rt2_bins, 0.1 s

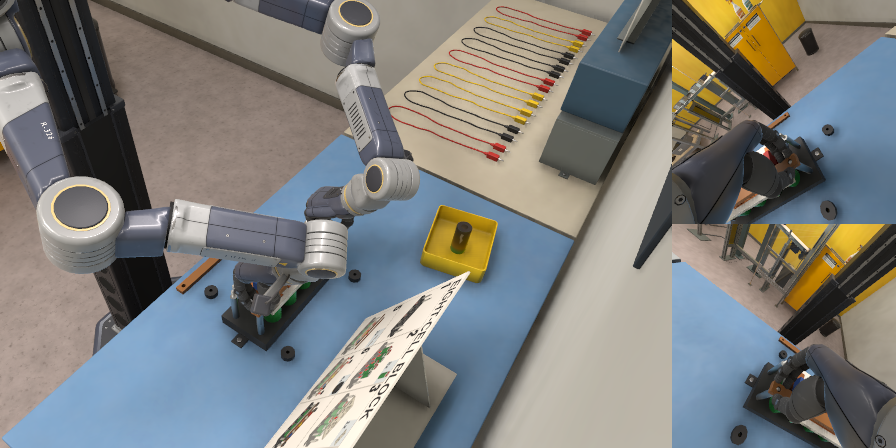R 458 -120 107, 0 0 -100, -100 2 0, 12, tips 15 31 124, 24 59 125, 6 59 125, -10 43 56, -22 42 50. L 463 91 107, 0 0 -100, 100 -1 0, 13, tips 16 -35 123, 23 -63 125, 6 -63 125, -10 -43 56, -22 -41 51. Base. Camera 830 -519 889, -34 59 -73, 83 55 5

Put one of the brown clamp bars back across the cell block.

0 128 128 126 128 128 128 255 128 128 128 128 128 128 128 128 128 128 128 128 128 128 128 128 128 126 128 128 128 255 128 128 128 128 128 128 128 128 128 128 128 128 128 128 128 128 128 128
